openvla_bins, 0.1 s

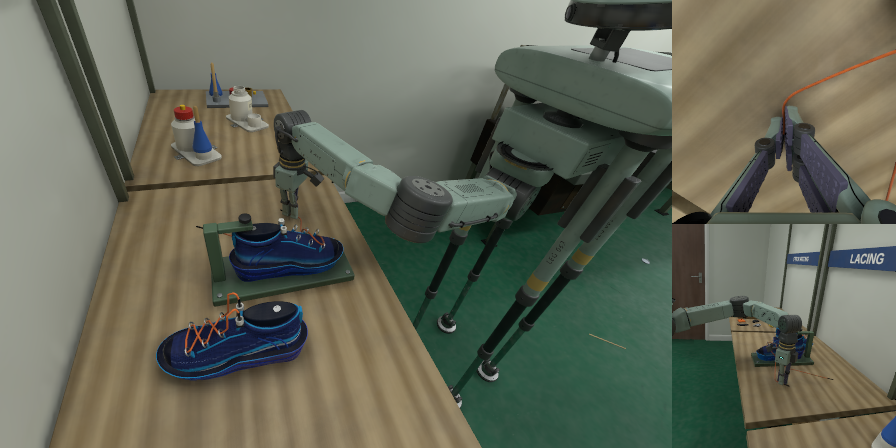R -125 -37 907, -10 77 63, -38 56 -74, 2. Base. Camera 577, 10 -77 -64

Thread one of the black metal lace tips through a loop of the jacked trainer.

128 128 128 128 128 128 1 128 128 128
